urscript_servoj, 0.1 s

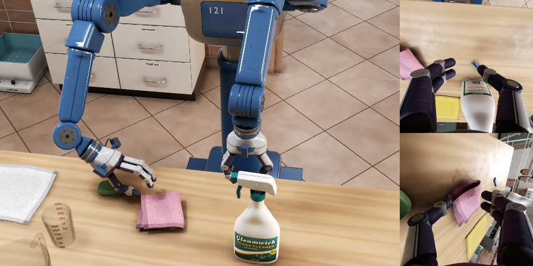R joints 110 14 67 51 -64 -134, 635 -162 59, 3 77 -64, 2 64 77, 54, tips 0 -36 146, 12 35 147, -12 35 147. L joints 130 -15 76 12 -53 -85, 624 111 126, 0 0 -100, 0 100 0, 40, tips 0 30 145, 12 -28 147, -12 -28 147. Torso joints 778. Camera 1586 227 1113, -73 -17 -66, -19 98 -5
servoj([1.9160, 0.2495, 1.1766, 0.8910, -1.1220, -2.3442]) # right
rq_move(145) # right
set_thumb([0.000, -0.036, 0.146]) # right
set_index([0.012, 0.035, 0.147]) # right
set_middle([-0.012, 0.035, 0.147]) # right
servoj([2.2672, -0.2705, 1.3204, 0.2079, -0.9207, -1.4891]) # left
rq_move(173) # left
set_thumb([0.000, 0.030, 0.145]) # left
set_index([0.012, -0.028, 0.147]) # left
set_middle([-0.012, -0.028, 0.147]) # left
set_torso([0.778])

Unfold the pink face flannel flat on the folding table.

servoj([1.9160, 0.2497, 1.1762, 0.8909, -1.1215, -2.3431]) # right
set_index([0.012, 0.036, 0.147]) # right
set_middle([-0.012, 0.036, 0.147]) # right
rq_move(174) # left
set_thumb([0.000, 0.029, 0.145]) # left
